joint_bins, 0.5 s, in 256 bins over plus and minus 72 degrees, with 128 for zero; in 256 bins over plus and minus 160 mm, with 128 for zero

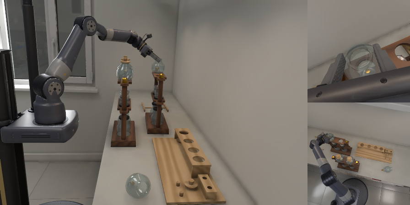R joints -44 41 52 -50 61 -110, 634 350 1243, 80 -17 -58, -20 -98 1, 55. Torso joints 573. Base. Camera 432 -1152 1399, 12 95 -28, 99 -11 5

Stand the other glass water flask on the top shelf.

126 125 130 128 130 128 143 128 128 128 128
